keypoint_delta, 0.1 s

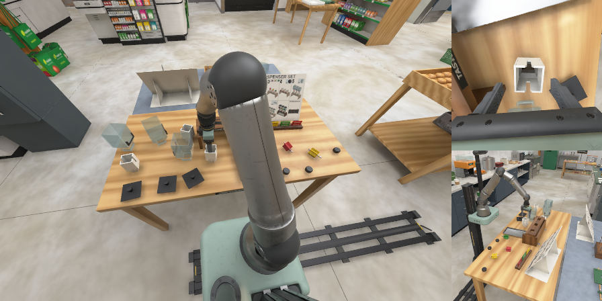R -80 601 498, 0 100 0, 6 0 -100, 80. Base. Camera 740, 0 80 60, 100 0 0

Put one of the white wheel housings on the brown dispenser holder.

R499511496510500500490500500
